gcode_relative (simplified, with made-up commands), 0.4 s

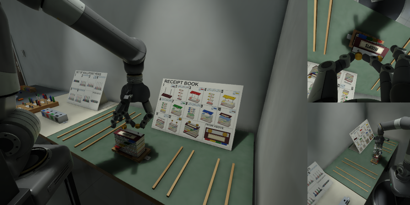R 273 -320 150, 1 2 -100, 19 98 2, 19, tips 0 -23 175, 30 95 176, 0 19 177, -30 94 176. Base. Camera -286 -436 449, 93 7 -35, 7 -100 -3

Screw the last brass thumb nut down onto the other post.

G91 G1 X0.4 Y-0.5 Z-16.2 A0.0 B0.0 C0.0 S4.0
